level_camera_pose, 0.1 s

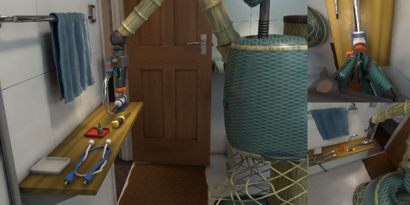R -185 330 1543, -2 100 0, -88 -1 47, 8. Base. Camera 457, -1 27 96, 100 4 0
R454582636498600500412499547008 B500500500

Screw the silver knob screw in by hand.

R455582634499600500444500583000
